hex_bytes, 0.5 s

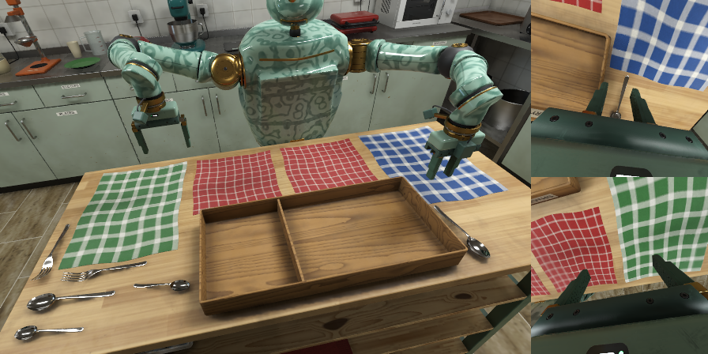R -310 423 679, 0 100 0, -98 0 -20, 110. L 429 481 572, -1 100 1, 98 1 19, 40. Base. Camera 606, -4 63 77, 100 6 0

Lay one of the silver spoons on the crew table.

8008008008008008000004F48D4AE88047EE800A94800800800
